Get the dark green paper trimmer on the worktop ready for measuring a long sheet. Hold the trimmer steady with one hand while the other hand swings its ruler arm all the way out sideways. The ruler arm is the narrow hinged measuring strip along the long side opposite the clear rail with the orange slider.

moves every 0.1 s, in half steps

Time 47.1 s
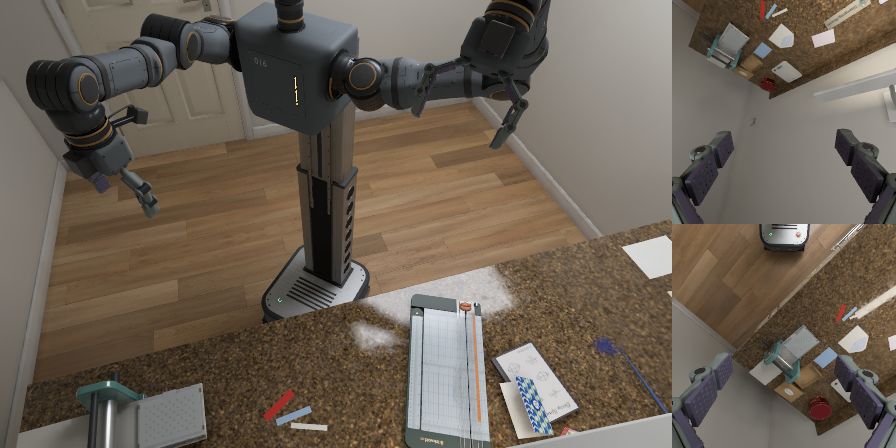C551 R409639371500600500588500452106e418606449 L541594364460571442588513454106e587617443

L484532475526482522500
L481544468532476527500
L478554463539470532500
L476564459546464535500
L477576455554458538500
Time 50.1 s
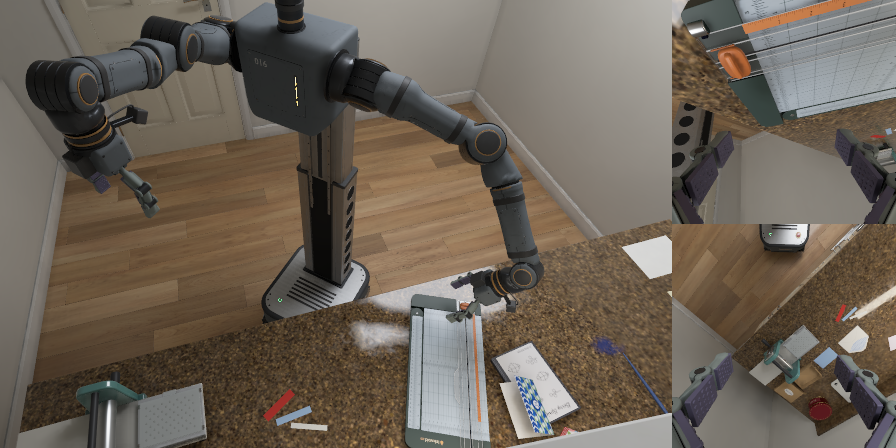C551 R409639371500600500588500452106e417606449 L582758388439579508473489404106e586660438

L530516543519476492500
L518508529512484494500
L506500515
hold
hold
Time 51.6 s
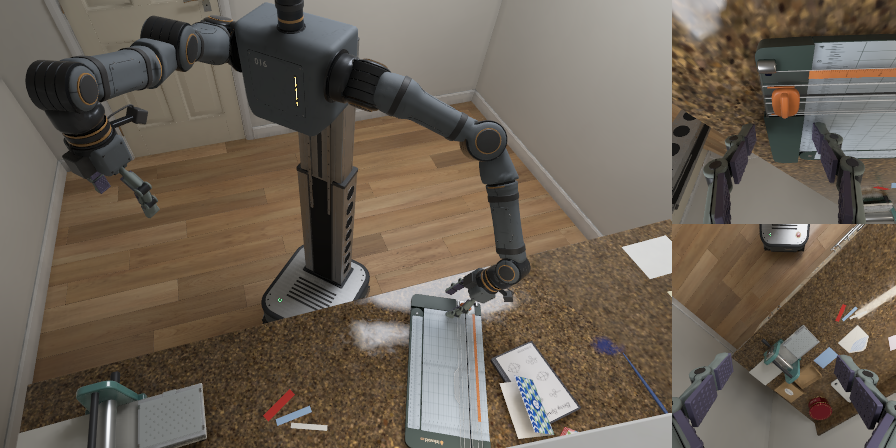C551 R409638371500600500588500452106e417606449 L585769393455589507484500401064e587659440

hold
L498496503501500498460
L498496503501500498460
L499498504500500500460
L498500509502500501460
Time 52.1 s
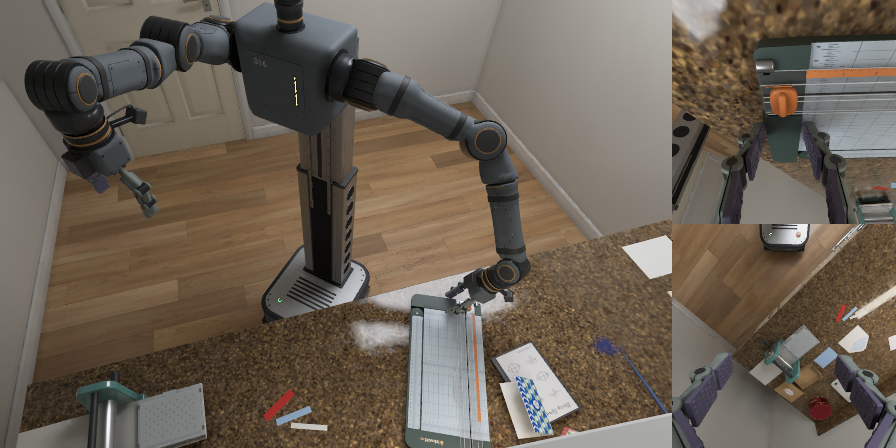C551 R409639371500600500588500452106e417606449 L585769393455589507484499401042e587659440

L498502509502500501490
L498502506503500500490
L498502506503500500490
L498502506501500498490
hold
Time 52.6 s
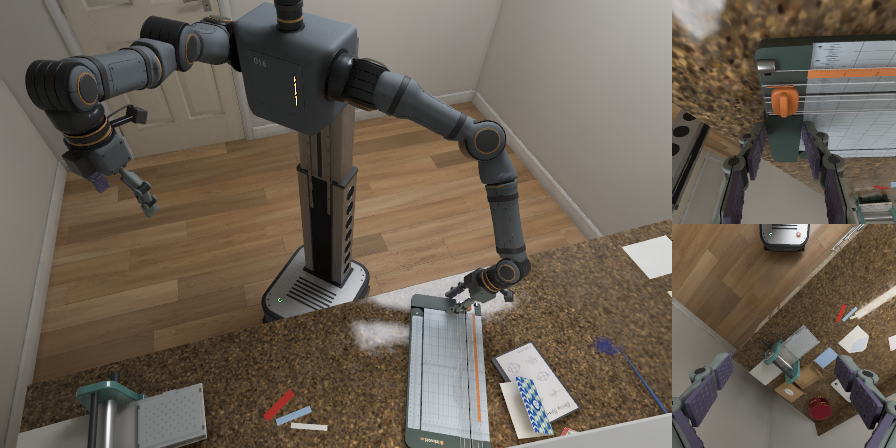C551 R409639371500600500588500452106e417607449 L585769393455589507484499401041e586660440

hold
hold
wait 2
L500500507503504500500
L500500510503508500500
L505500514503516500500
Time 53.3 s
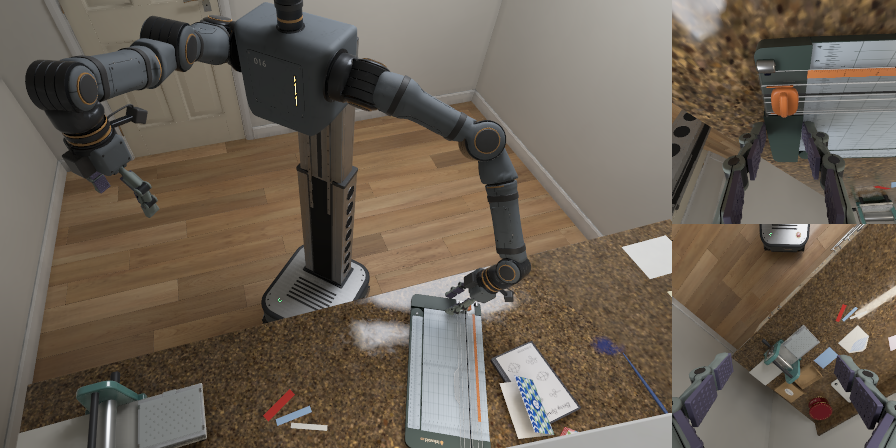C551 R409639371500600500588500452106e417607449 L585769393455589507483500401042e586660440

L508500519501524498500
L515498524501534498500
L515498527503540500500
L522498524503540500500
L523498520501538498500
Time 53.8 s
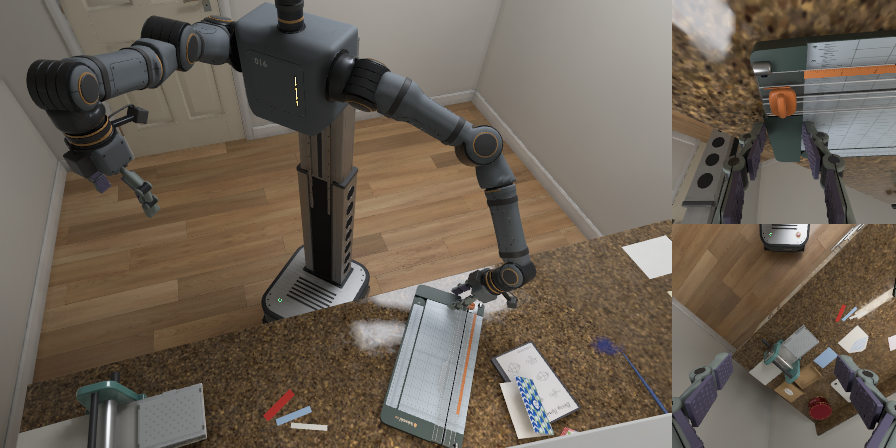C551 R409638371500600500588500452106e418606449 L590769396458589519458500409042e585664441

L526496512501538498500
L524496505501538498500
L519496495501538498500
L511496488501538498500
L502496484501538498500
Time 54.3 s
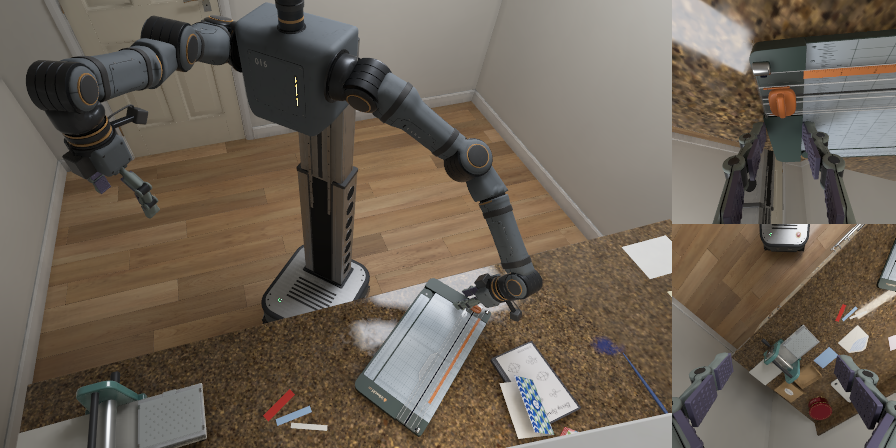C551 R409639371500600500588500452106e417606449 L595768395466589531433500426042e580672437

L496496482498538499500
L489496482498538499500
L485498481498538499500
L479498481500536500500
L475500483500538500500
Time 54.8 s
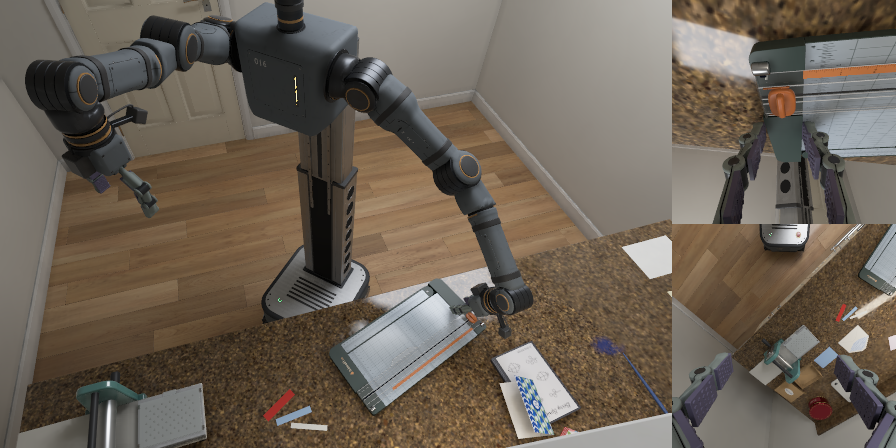C551 R409638371500600500588500452106e417606449 L592768390477589540413500450042e574677431

L467500485498536499500
L457500487498536499500
L442500491500532500500
L427500497500530500500
L424500505499520502500
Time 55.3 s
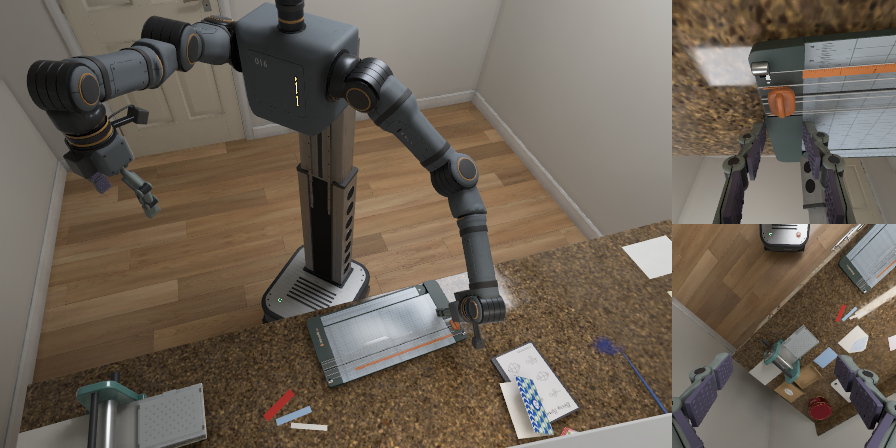C551 R409638371500600500588500452106e417606449 L580768386489589544403501475042e573679432

L427500510
L446500512
L462498511500498503500
L478498509
hold
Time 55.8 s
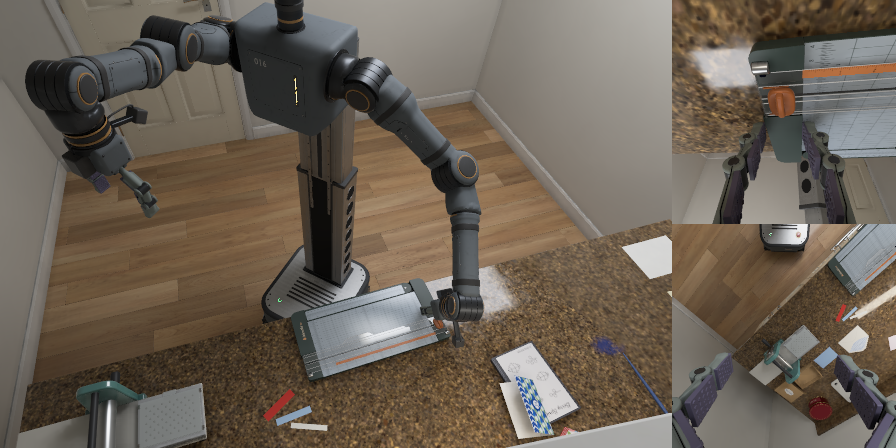C551 R409639371500600500588500452106e417606449 L571768387490589544403501476042e574680435

hold
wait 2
L489500502499500502500
L480500500496502502500
L465500493494504501500
L453500489492504501500
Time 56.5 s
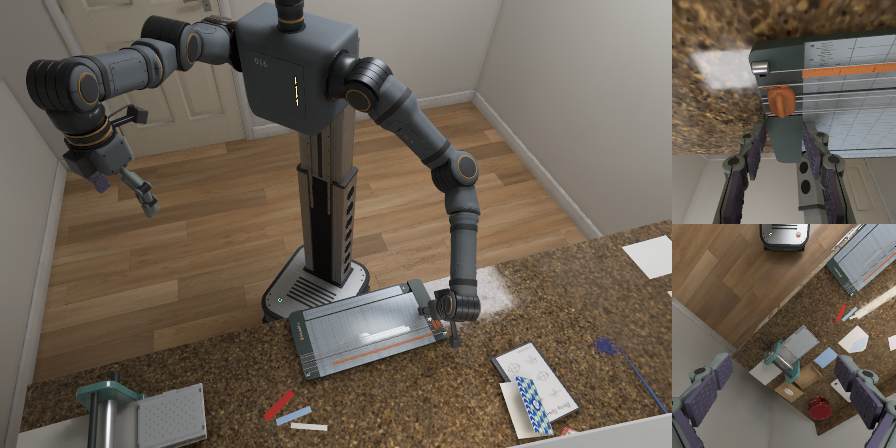C551 R409638371500600500588500452106e417606449 L569768387491590543403501477042e574680435

L437502484488502499500
L425502483486500499500
L418502482484498498500
L417502484484498498500
L413502482
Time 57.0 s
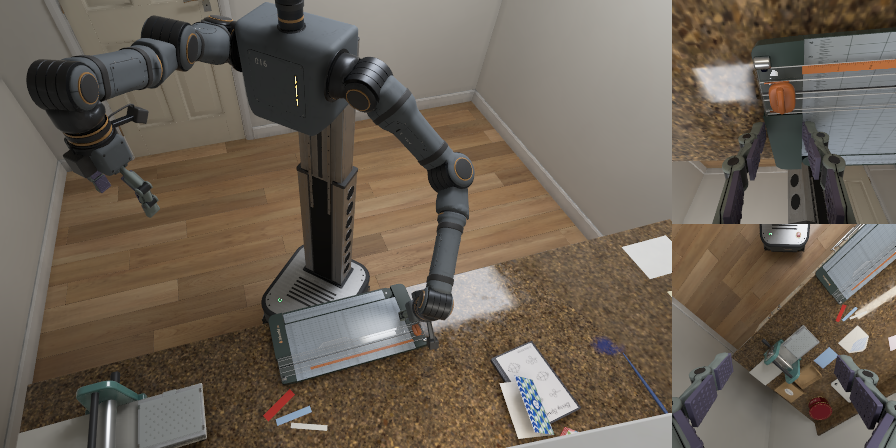C551 R409638371500600500588500452106e417606449 L554768382495594534402502478042e572683437

L410502479492500504500
L404500477
R492502501 L407500477
L500498503501500498500
R504498508
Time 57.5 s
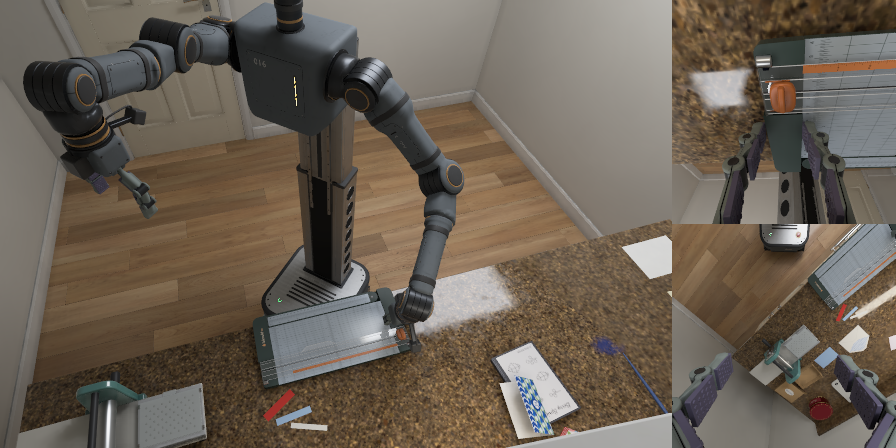C551 R408639371500600500588500452106e417607448 L544768379495595531402502478042e568688436

hold
hold
R503498510
L502498504
L498498503
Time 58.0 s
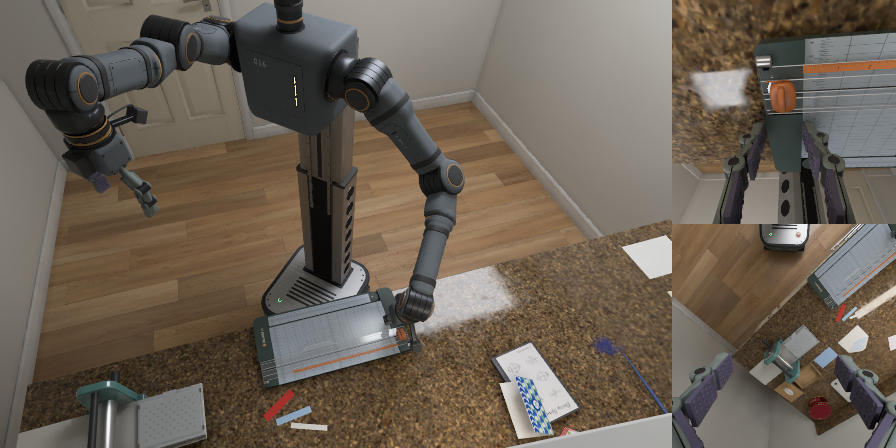C551 R409638371500600500588500452106e418606449 L545768380495595531402502478042e568688436

L490498500
L480498497498498499500
L466498495
R495502506 L459498491
L452498491500496500500
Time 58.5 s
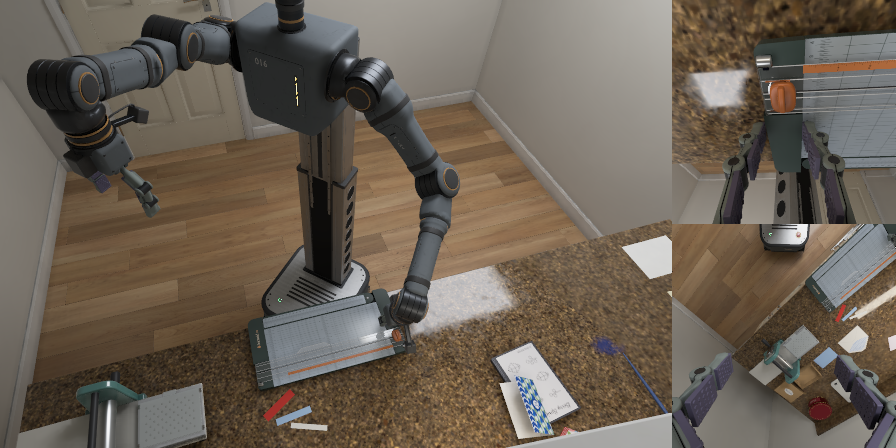C551 R409638371500600500588500452106e418606449 L540768378495595531403502478042e564691436

L448498488
L448498488
L448498488500498500500
L450498490
L456498492500498500500
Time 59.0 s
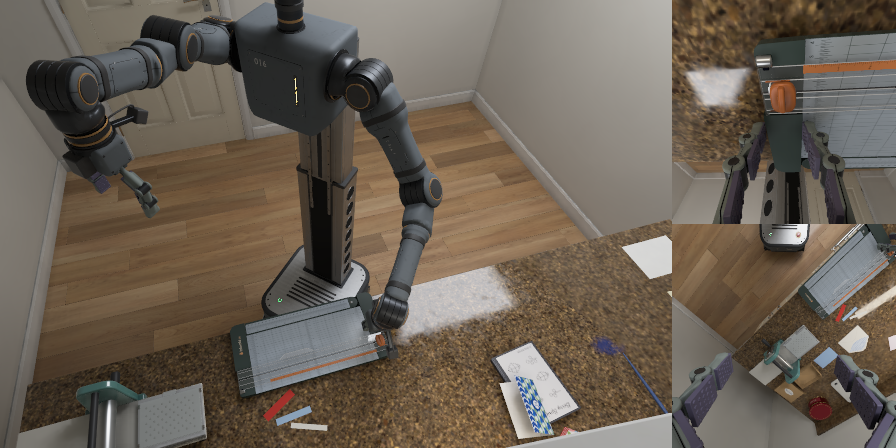C551 R409639371500600500588500452106e418606449 L528768375495595532403502476042e555697433

L465498493
L474498495
L481498498
hold
hold
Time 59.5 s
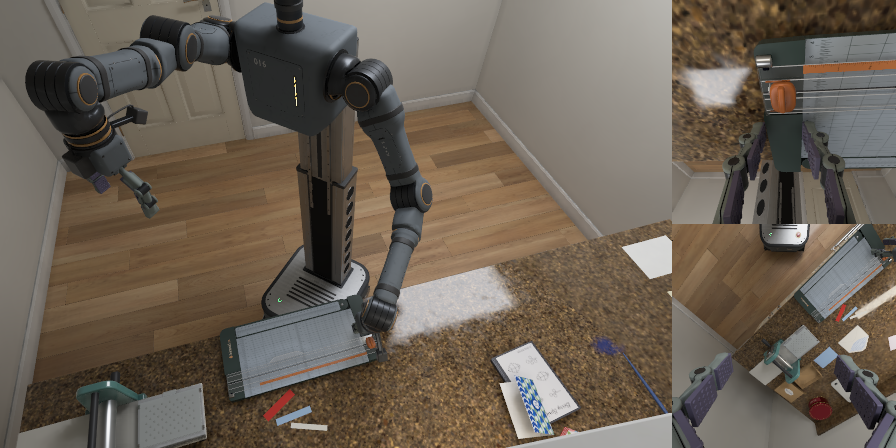C551 R409639371500600500588500452106e418606449 L523768374494595532403502475042e550699432

hold
hold
R498500506500500500460 L498498503498498499510
R499506502497502498460e493512492
R502514494495506494460 L496494502
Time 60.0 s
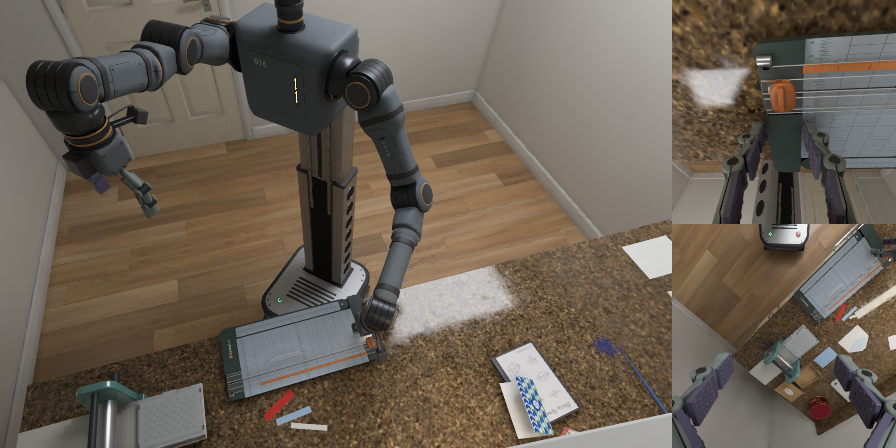C551 R409639370500600500588500452102e417608448 L523768374494595531403503475046e550699432

R505526484493512490460 L492488501500496500500
R508534476491516486460e485560481 L483480502500490503500
R509544472489520482460e479588474 L470478503500482503500
R508554473489524479460 L458478503500476503460
R507562480490528477460 L448482503502472501460
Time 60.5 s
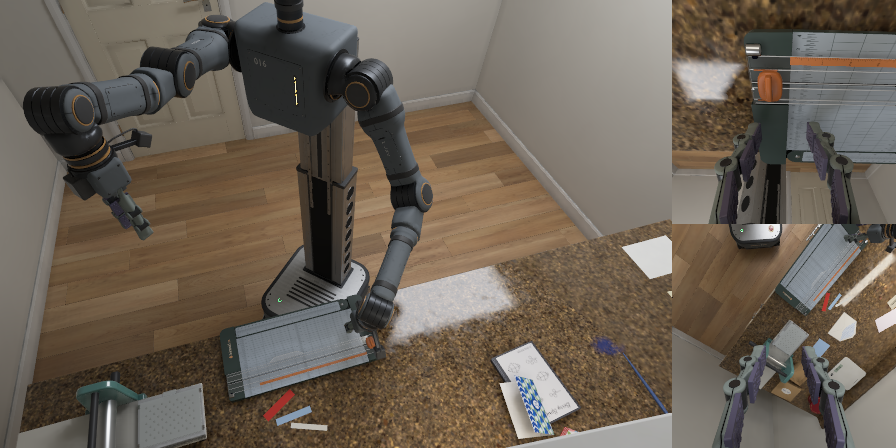C551 R411647364512599492579486441034e414622444 L517765373490595530406501465052e550699432

R507566488494530475466 L443482502502470501460
R505568496497530475500 L442486504500468503500
R506570502501532476500 L443488502500468503460
R507574508503532477500 L442490504500468503468
R509574512505532476500 L443490502500468503500
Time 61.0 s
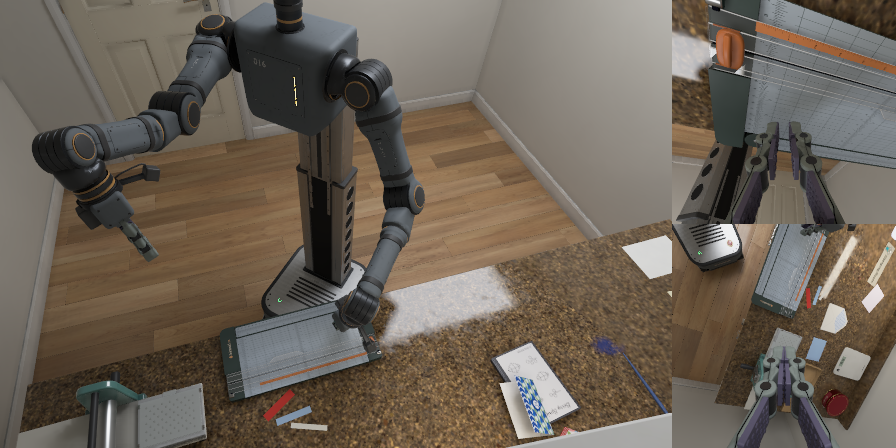C551 R412664361528595485557471423000e412645442 L504762373482594528418501443004e545701433

R506578515508532476500 L443492502500468503500
R507578518511532476500 L442494501500468503500
R505580519513530477500 L442494501500468503500
R508580519514530478500 L442494501500468503500
R510580520516530479500 L442494501500468503500
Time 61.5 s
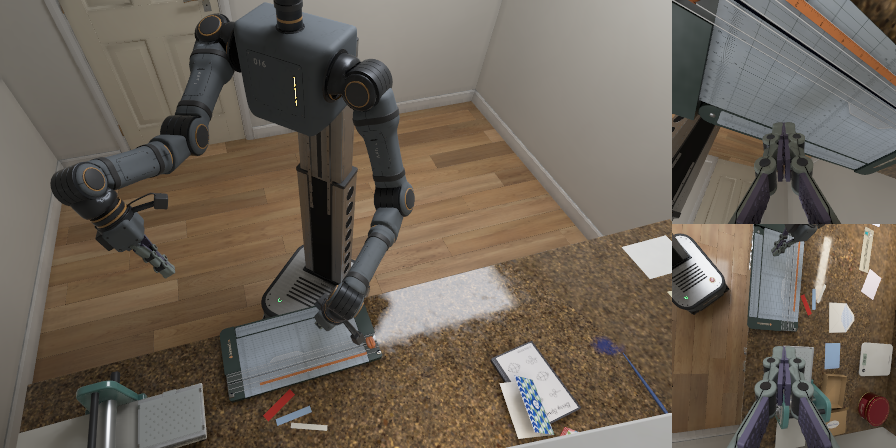C551 R414683364541590484530470409000e411663446 L491761373473594522436500423000e539704435

R513582520516530479500 L443494502500468503500
R511584518516530479500 L443496502499468502500
R513584515516530479500 L443496502500468503500
R515586514516530479500 L440496502500468503500
R516586512516530479500 L442496501500468503500
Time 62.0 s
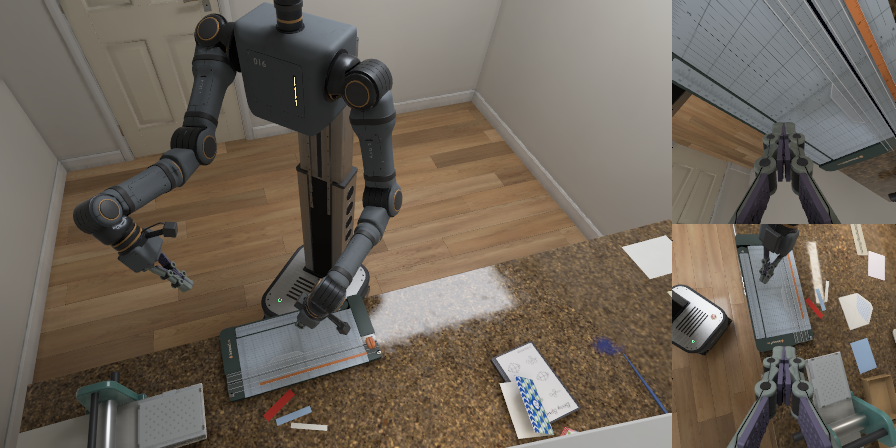C551 R417701367551585484505479402000e412675452 L478761372467593516456499410000e532707438

R516588509514532478500 L443498502499468502500
R514588508513532480500 L443498502499468502500
R514590505512534481500 L443500502500468503500
R513590503509534482500 L443498502500468503500
R513588500506536482500 L443500502500468503500
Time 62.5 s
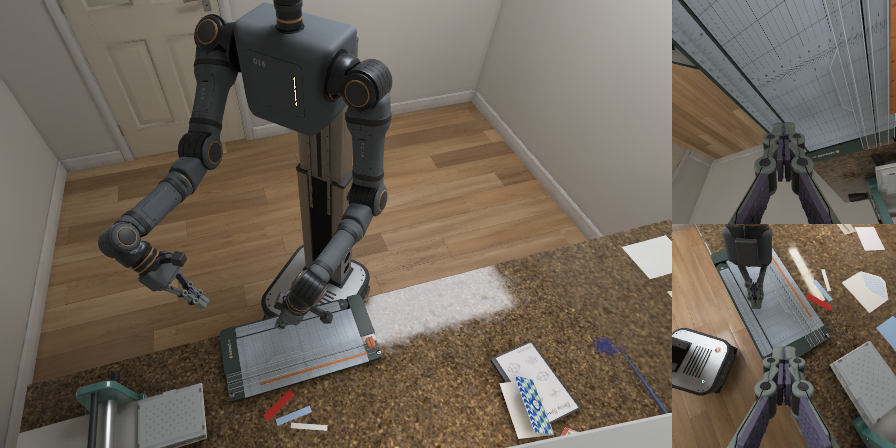C551 R421723368560577479477492403000e413684458 L465761372463593507480499402000e522710442

R511588498505536484500 L442500501500468503500
R508588496504538485500 L442500501500468503500
R506588495503538487500 L443500502499468502500
R504586495500540490500 L443502502499468502500
R501584496496540492500 L443504502500470503500
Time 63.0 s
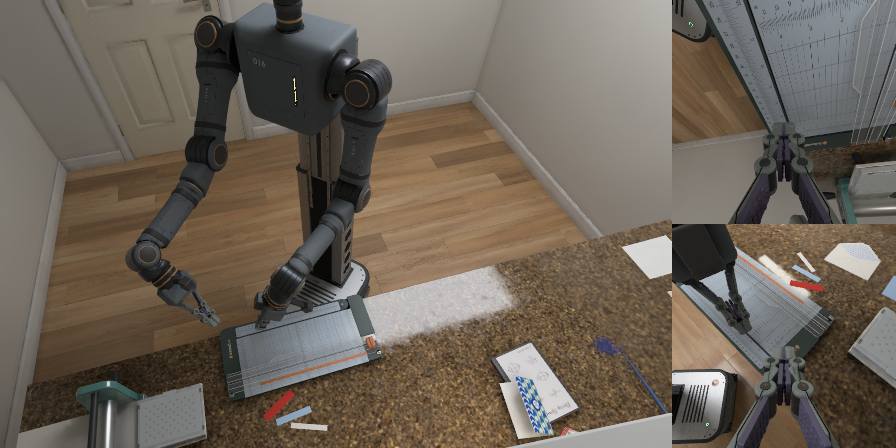C551 R423746366561570462446502416000e414691464 L450762372461592496509500400000e511711446

R500578497495536494500 L448506503500472503500
R501570498494532498500 L455506503499474502500
R507556500494524501500 L465508503499480502500
R515542504494516501500 L473508502499484502500
R512522504 L486506502
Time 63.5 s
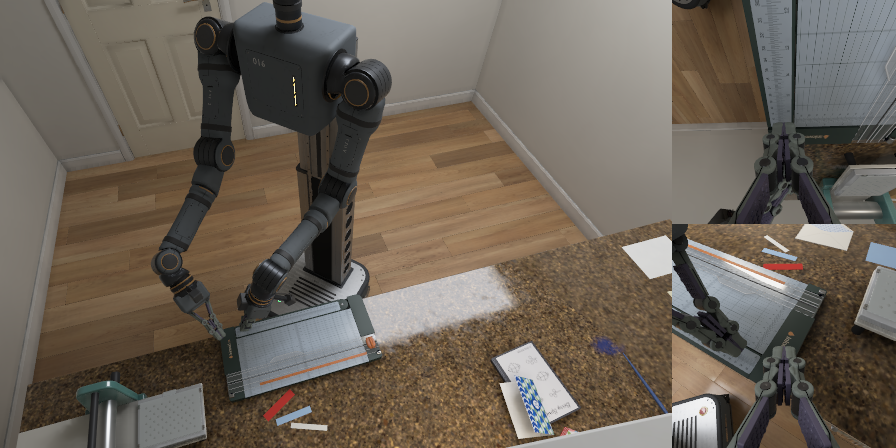C551 R424762365552566447428501431000e418696469 L440764372461591489528500404000e503710449

R508508503
hold
hold
hold
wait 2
R501494506 L502496504
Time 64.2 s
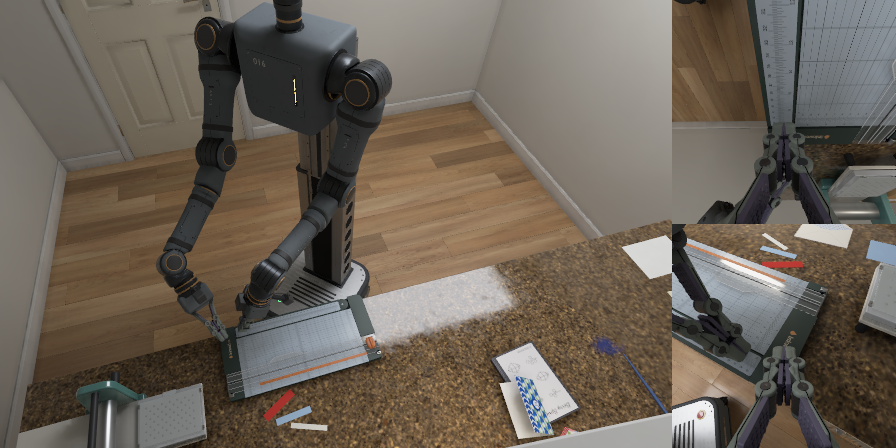C551 R425764365552566446427500431000e418696469 L439764372461591488530500404000e502710450

hold
hold
hold
hold
R504506498 L499508502
R509518492 L496518499
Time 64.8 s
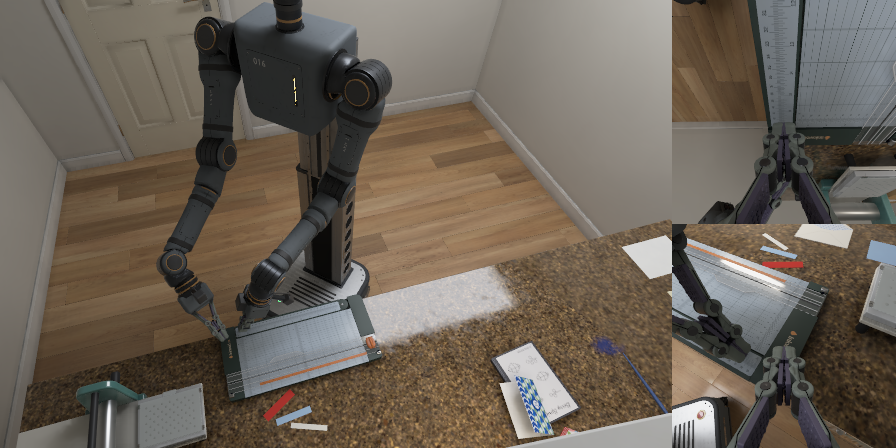C551 R425764365552566446427500431000e418697469 L439765372461591488530500404000e502710450

R512526491 L496526499
R508524493 L497526500
R504522498 L499524502
R500520503 L500520503
L500520503
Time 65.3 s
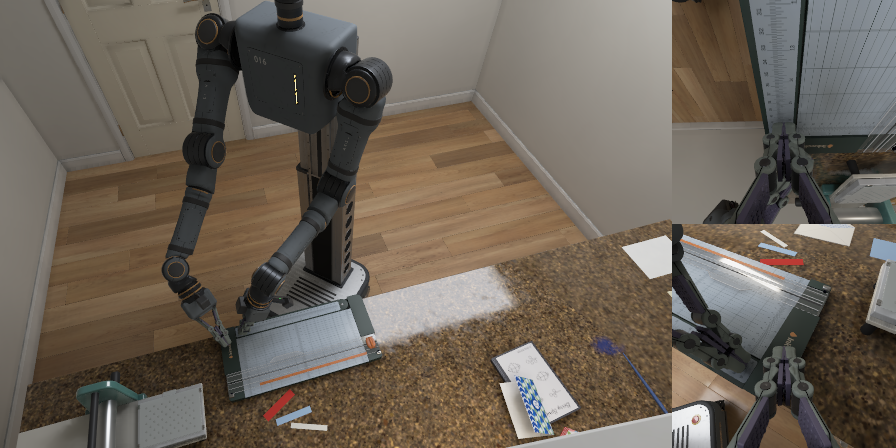C551 R426768363552565444427499431000e413688461 L438769372461591486530498404000e502709448

R501522506
hold
hold
L500520503
hold
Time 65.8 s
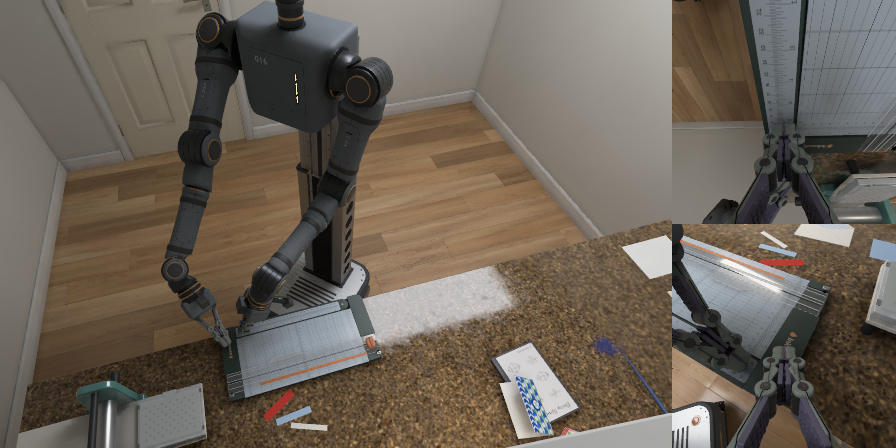C551 R426768363552565444427499431000e411684458 L438769372460591486530499405000e502709448

hold
hold
R501524506505500504500 L499528504
L499534504503502500500
L498536509503504500500
L497536513504506501500
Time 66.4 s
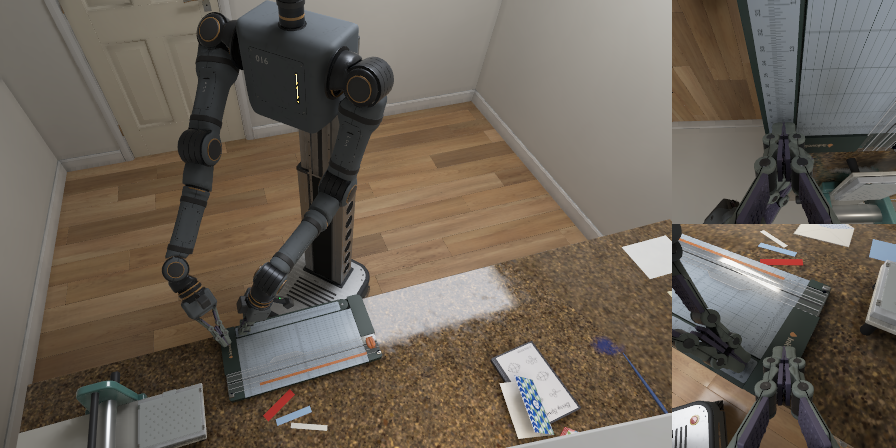C551 R426768363551565444427498431000e411684458 L438769372459590486529498404000e502709448

R501526506 L495536519504510501500
L493538525506512502500
L493538530506512502500
L495538526504512501500
R500526507 L496536522504510501500
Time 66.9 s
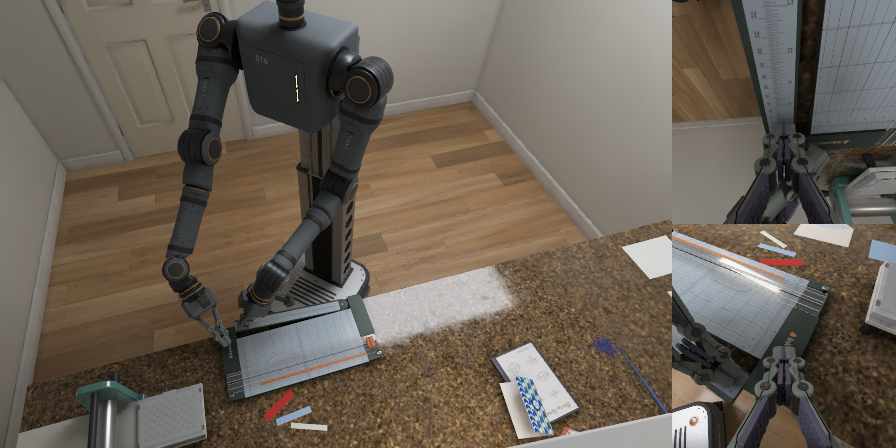C551 R426768363551565444427498432000e411684458 L437769376455588489521498402000e503710451

L497536520504510501500
L497536513
L498536509504504498500
hold
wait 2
L499530504
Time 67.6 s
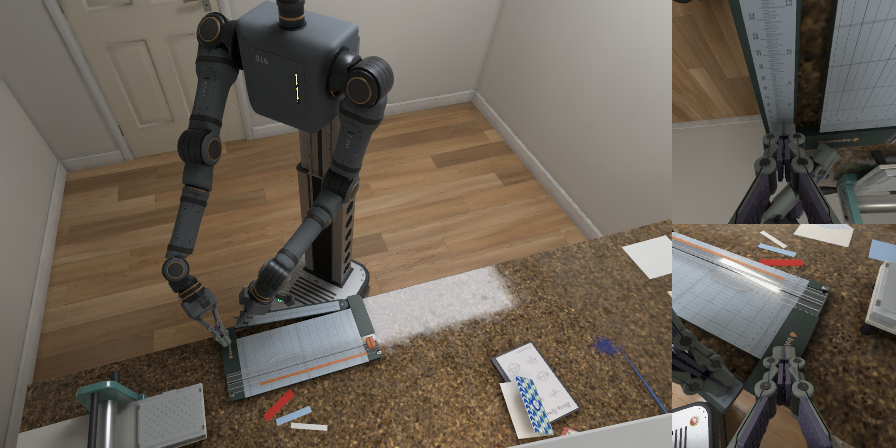C551 R426768363552565444427498432000e411684458 L437769378453588490517499402000e504711452

L498518509504504498500
R500526507506500502500 L498510516503508500500
L496508525503512502500
L496508535501518506500
L496508548500524510500
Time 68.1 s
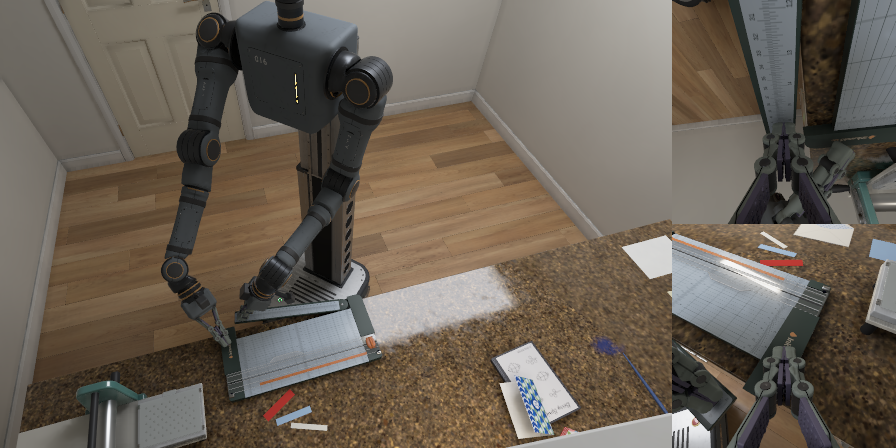C551 R426768363552564444427500431000e411684458 L436769383450587494510499401000e505711455

L498508562500528513500
L500508573502532514500
L504508584503532515500
L510506596505528519500
L517506603507522520500
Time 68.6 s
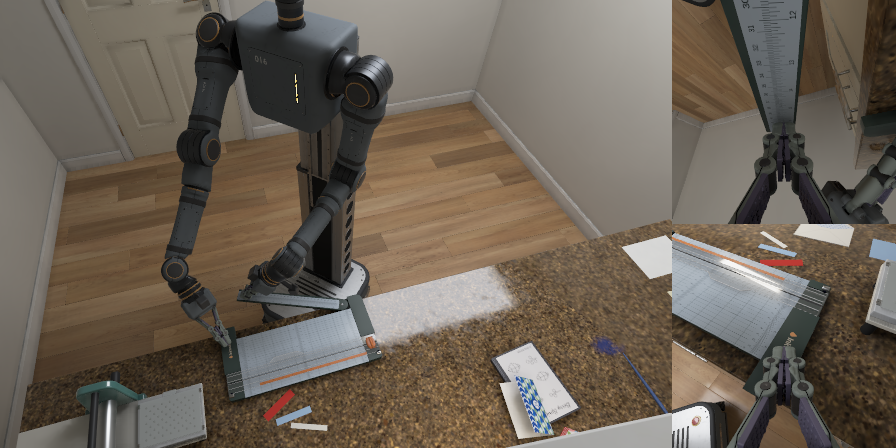C551 R426768363552565444427500431000e411683458 L437769401439579507487499401000e510713466

L526506605507518518500
L531506604505516514500
L538506602506516509500
L545506600505516504500
L551506594504516501500
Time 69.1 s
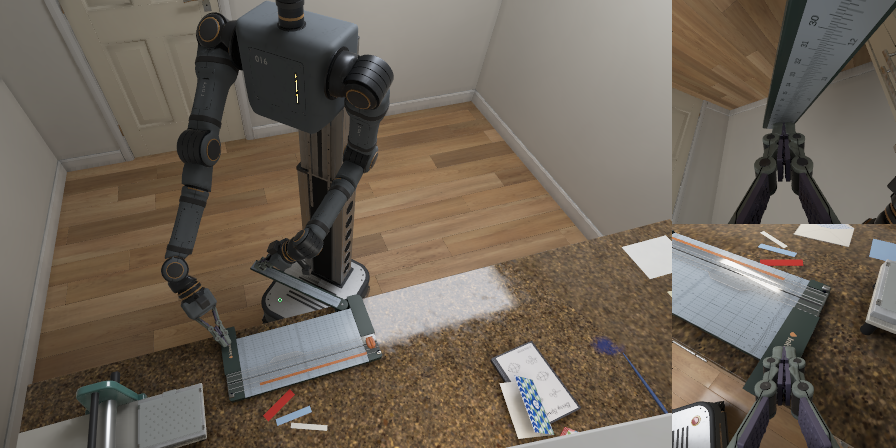C551 R426768363552565444427499431000e411683458 L445769426433572518475500403000e520710485

L558506592503514500500
L564506587501512496500
L571504582500508490500
L577506577498504483500
L582506570496500482500
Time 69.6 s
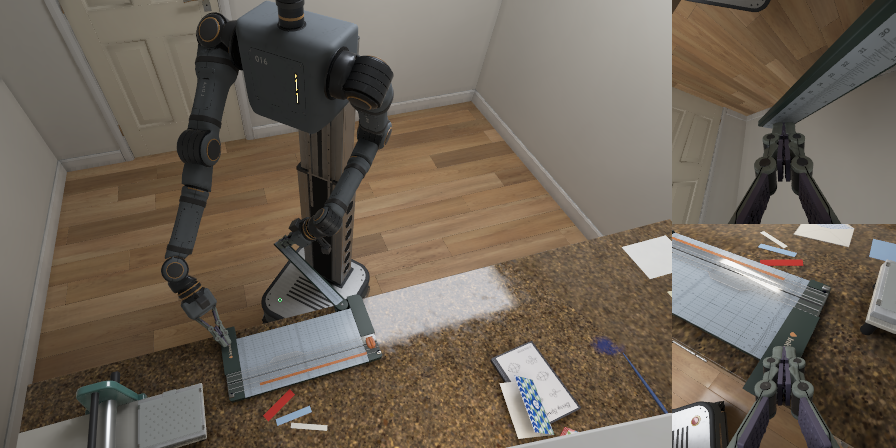C551 R426768363552565444427499431000e411683458 L461769447437575521468500405000e531701502

L588506562496500482500
L590506554498502483500
L583506543498506486500
L571506532500506490500
L555506520500506493500
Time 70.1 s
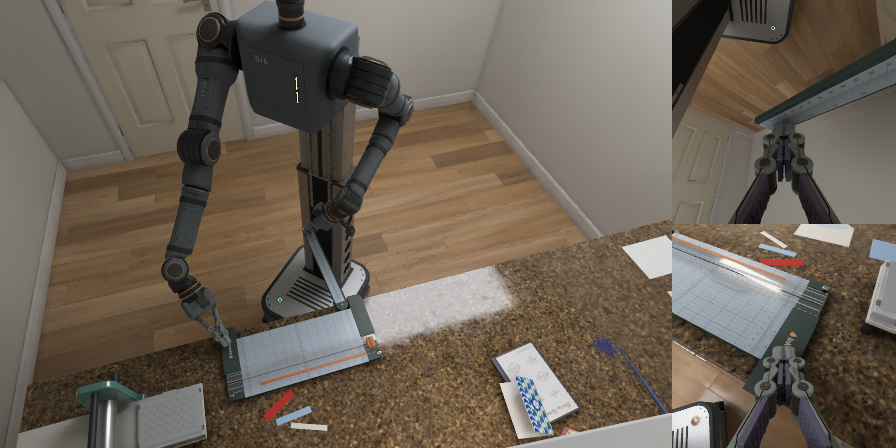C551 R426768363552565444427499431000e411683458 L481769459446582519466500406000e548688511

L540506513501506496500
L525504507501506498500
L518504503
hold
hold
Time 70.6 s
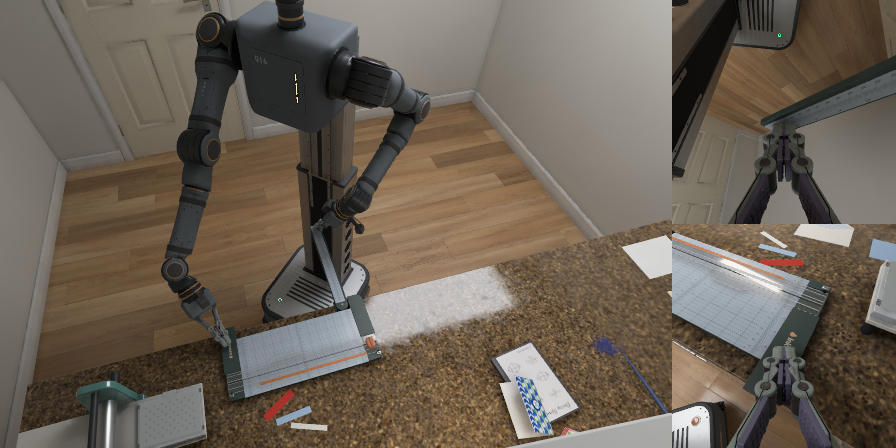C551 R426768363552565444427499431000e411683458 L487769462447582521463500407000e557685508

hold
L502500497498506493500
R501524506 L504492495492510491540
R502516504508498503500e513522515 L507486485485516486540
R501506506511498506540e526544532 L509478474479520484540
